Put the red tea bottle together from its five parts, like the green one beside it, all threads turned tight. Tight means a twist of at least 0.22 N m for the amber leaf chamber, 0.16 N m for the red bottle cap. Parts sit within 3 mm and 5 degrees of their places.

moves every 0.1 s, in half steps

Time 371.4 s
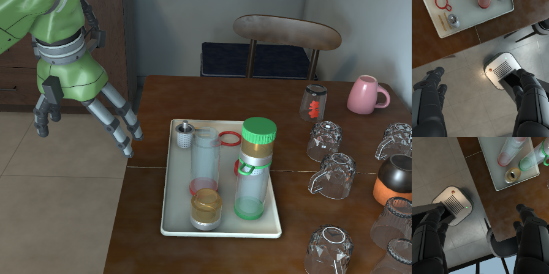C535 R459607393508598520594499467126t518426647i518574647m482574647r482426647e388580359 L434600467516598493464499407126t518574647i518426647m482426647r482574647e357572453

hold
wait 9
B504500494
B515502480
L502500499 B528503462
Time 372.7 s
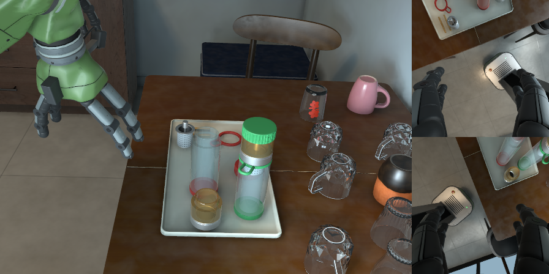C535 R459607393508598520594499466126t518426647i518574647m482574647r482426647e389580359 L435600466516598493463499407126t518574647i518426647m482426647r482574647e360572454

B539503447
B545503440
B544503441
R501500497 B537503450
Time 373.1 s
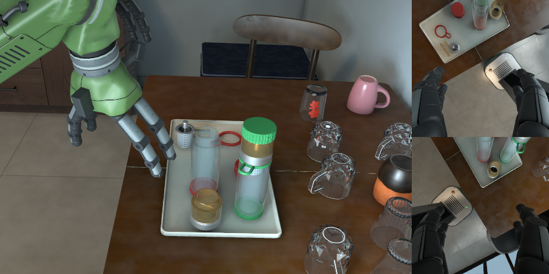C535 R475608384511598518587499450126t518426647i518574647m482574647r482426647e398580363 L464601461514599490448499415126t518574647i518426647m482426647r482574647e385572461

B525502465
B511501484
hold
hold
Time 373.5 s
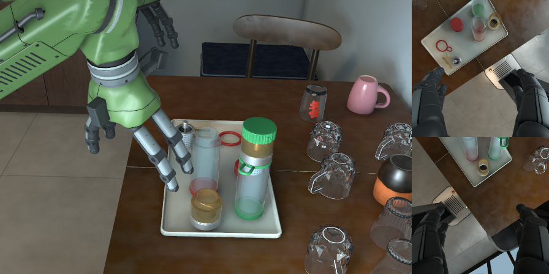C535 R479607379512598518583500445126t518426647i518574647m482574647r482426647e400580363 L473600456513599489442499418126t518574647i518426647m482426647r482574647e394572462

hold
hold
hold
hold
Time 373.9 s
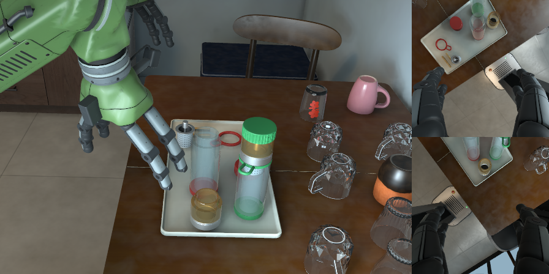C535 R478607379513598518583499445126t518426647i518574647m482574647r482426647e401580363 L472600457514598489442499418126t518574647i518426647m482426647r482574647e394572462

hold
hold
hold
hold
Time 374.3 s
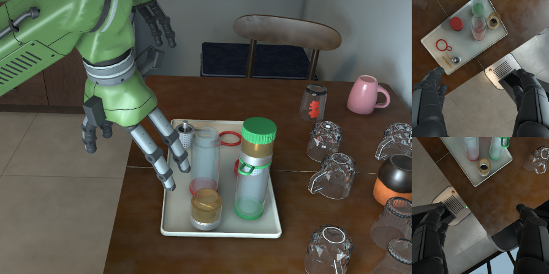C535 R478607379513598518583499445126t518426647i518574647m482574647r482426647e401580363 L473600457513599489442499418126t518574647i518426647m482426647r482574647e395572462

R521496506t500505500i500495500m500495500r500505500 L511496501t500494500i500506500m500506500r500494500
R543492511499496498500t500511500i500489500m500489500r500511500 L526494502t500489500i500511500m500511500r500489500
R554496525494474487500t500512500i500489500m500489500r500511500 L537496503t500489500i500512500m500512500r500488500
R549504537486448477500t500510499i500489499m500489499r500511499 L539496503501500497500t500491500i500511500m500511500r500489500
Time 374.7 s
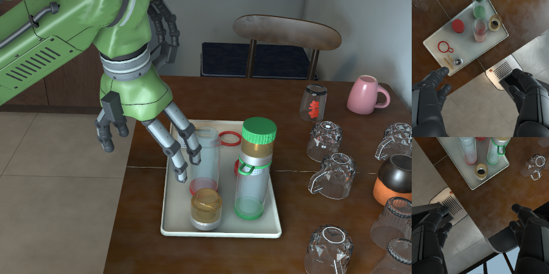C535 R485607382515597517587496451112t518436647i518564647m482564647r482436647e408580363 L476599457513599489442499418112t518564647i518436647m482436647r482564647e399571462

R534512542480428471500t500506500i500489500m500489500r500511500 L541498504503498497500t500493500i500511500m500511500r500489500
R516514539477416467500t500505500i500490500m500490500r500510500 L544502507505496494500t500494500i500511500m500511500r500489500
R505514536473412467500t500505500i500495500m500495500r500505500 L547510510506492492500t500495500i500511500m500511500r500489500
R502514533471412467500t500506500i500497500m500497500r500503500e470502484 L548516512507488489500t500494499i500511498m500511498r500489498
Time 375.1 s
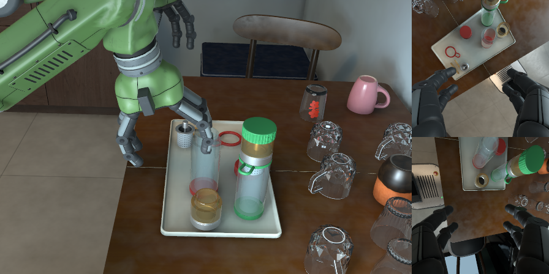C535 R491610390527595513595471509093t518444647i518553647m482553647r482447647e408584362 L486600459517598493445503417091t518556647i518449647m482449647r482551647e407573462

R500516534467414468500t500500501i500492500m500492500r500508500 L548524514507484487500t500493500i500511494m500511494r500489494
R498520532463416468500t500514501i500472498m500472498r500528498 L547530517504480486500t500492500i500511490m500511490r500489490
R498520532458418467500t500501500i500501500m500501500r500499500 L544536520504478486500t500491498i500506493m500506493r500494493
R496520533456418468500t500501499i500508500m500508500r500492500 L540538521502478487500t500491494i500503495m500503495r500497495
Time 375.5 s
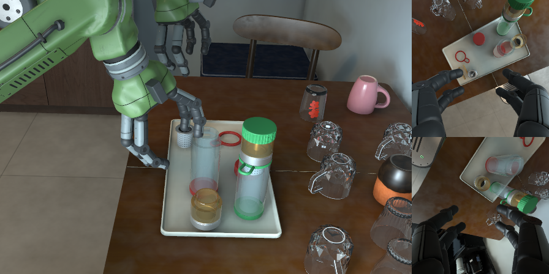C535 R492613397542590509562464570067t518454648i518536647m482536647r482464647e402584358 L497607462525597499457510410067t518546646i518463638m482463638r482537638e412579462

R494520533452420469500 L536542520500478487500t500491491
R492522534449424470500 L534546521499478490500t500493498i500506498m500506498r500494498
R491524532444426469500 L533548523498480492500t500488500i500516495m500516495r500484495
R491524532442428470500 L531550524496480495500t500500499i500499500m500499500r500501500
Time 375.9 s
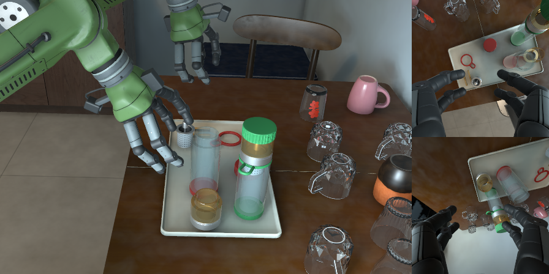C535 R491617403556583505513485598086t518449647i518551647m482551647r482449647e399585351 L504615466530595502471512405055t518537641i518466636m482466636r482534636e414584463

R490524535438430471500 L528552523494480495500t500502495
R490524535435434472500 L524552522493480498500
R489526533431436474500 L522554524493480498500
R489526533429440474500 L522554524493480498500
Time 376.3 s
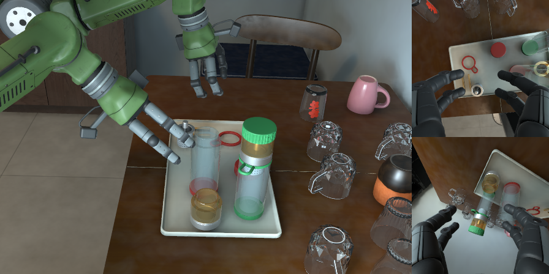C535 R490622410570571500466533588086t518449647i518551647m482551647r482449647e402586347 L511626471531595503485508402056t518536637i518465636m482465636r482535636e417586464

R489526533428442477500 L522554522494478500500
R489526531424446478500 L519554521493478504500
R489526531420450479500 L517554522492480509500
R487526531418452480500e524502524 L517554522493480511500
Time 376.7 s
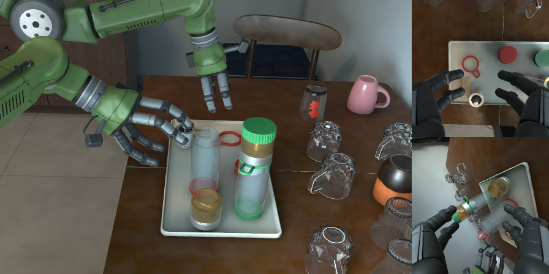C535 R488628417583555496448580529086t518449647i518551647m482551647r482449647e407587349 L516639476528596502502502400057t518537636i518464636m482464636r482536636e423587465

R489526531417454482500e522502529 L517552522494480514500
R489528531415458483500e518504532 L515550520495482516500
R488530529411462484500e516506539 L512548519495482516500
R488528529410464487500e513506542 L512544517497484518500
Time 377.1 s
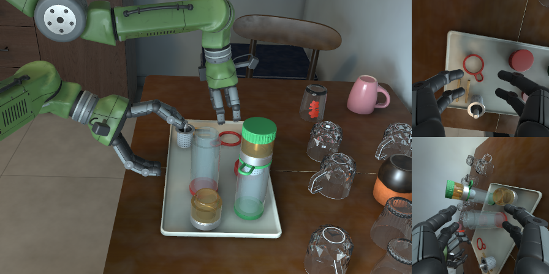C535 R486634424591540493461583460086t518449647i518551647m482551647r482449647e412588356 L519651481516599501515498401057t518537636i518464636m482464636r482536636e433585467

R488528529408468489500e513504546 L511542515497488518500
R488528529408470489500e511502553 L511540513498490515500
R489532531409474491500 L508536512500492513500
R489538531411478490500 L506532511499496511500
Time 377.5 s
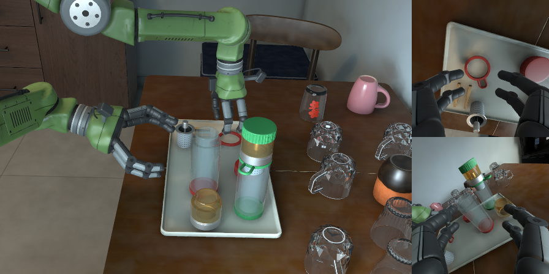C535 R484640430596527491481539410086t518449647i518551647m482551647r482449647e414589368 L521660484504600500523499403057t518537636i518464636m482464636r482536636e445582470

R489544533426484492500 L502528508500498506500
R491546532446490494500 L502524506
R497540524472494496500 L501520502501500502500
R500530513491498499500 L501514502
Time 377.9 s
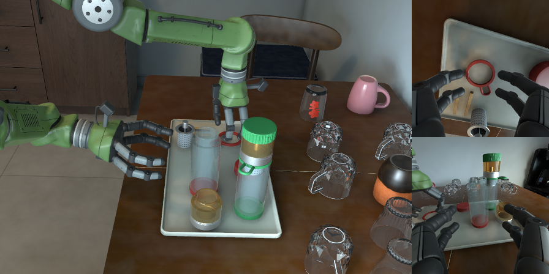C535 R483649437598517490490500401086t518449647i518551647m482551647r482449647e415590384 L522666486500600500524500403057t518537636i518464636m482464636r482536636e450581471

R501518502
hold
hold
L497498497
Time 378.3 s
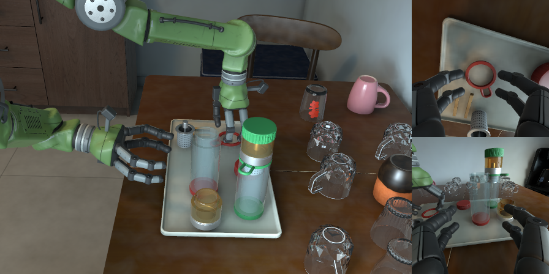C535 R483651437598517490490500401086t518449647i518551647m482551647r482449647e416590386 L522666486500600500524500403057t518537636i518464636m482464636r482536636e450580471

hold
hold
hold
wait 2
L501504497
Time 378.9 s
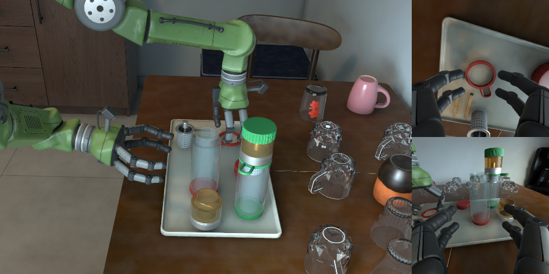C535 R483651437598517490490500401086t518449647i518551647m482551647r482449647e416590386 L522667486500600500524500403057t518537636i518464636m482464636r482536636e450580471

L506510498
L504514499
L500516500
L497514499
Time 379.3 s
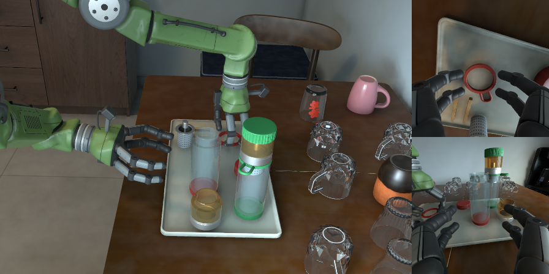C535 R483651437598517490490500401086t518449647i518551647m482551647r482449647e416590386 L523669486500600500524500403057t518537636i518464636m482464636r482536636e452580472

L497508499
L499502498
hold
hold
